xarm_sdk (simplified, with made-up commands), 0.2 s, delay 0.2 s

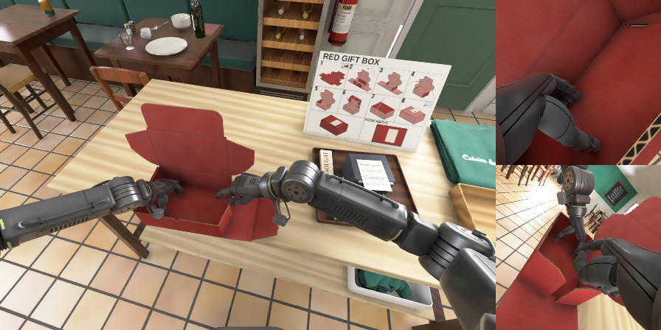R 440 27 887, 9 26 -96, 32 90 28, 0, tips 28 66 80, 25 93 102, 5 33 54, -8 32 49, -18 31 46. L 497 233 795, 1 0 -100, -92 40 -1, 65, tips 11 0 105, 17 -78 106, 4 -79 105, -10 -79 102, -23 -80 90. Base. Head 0 50. Camera 128 -2 1418, 64 0 -77, 0 -100 0
right.set_servo_cartesian([440.4, 26.8, 887.3, 163.9, -0.4, 160.5])
right.set_gripper_position(0)
right.move_thumb(27.7, 65.6, 79.7)
right.move_index(24.6, 92.9, 101.6)
right.move_middle(4.8, 33.3, 54.2)
right.move_ring(-8.2, 31.8, 49.4)
right.move_little(-18.2, 31.3, 45.9)
left.set_servo_cartesian([497.3, 232.8, 794.7, -179.2, 0.3, -113.7])
left.set_gripper_position(689)
left.move_thumb(11.4, -0.4, 105.1)
left.move_index(17.4, -78.0, 105.6)
left.move_middle(3.6, -78.5, 105.0)
left.move_ring(-10.5, -79.2, 102.4)
left.move_little(-23.4, -80.1, 89.8)
base.move(0.0, 0.0, 0.0)
head.move(-0.1, 50.3)

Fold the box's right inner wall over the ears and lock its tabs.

right.set_servo_cartesian([456.1, 41.2, 885.7, 177.6, -0.1, 164.4])
right.move_thumb(27.5, 65.9, 79.6)
right.move_index(24.7, 93.0, 101.4)
right.move_middle(4.7, 33.3, 54.1)
right.move_ring(-8.2, 31.2, 50.2)
right.move_little(-18.5, 31.1, 45.7)
left.set_servo_cartesian([495.4, 235.0, 783.8, -177.9, 0.2, -113.5])
left.set_gripper_position(703)
left.move_thumb(18.4, 0.6, 104.9)
left.move_index(17.3, -77.8, 105.5)
left.move_middle(3.6, -78.6, 105.0)
left.move_ring(-10.5, -79.3, 102.3)
left.move_little(-23.1, -79.5, 90.2)
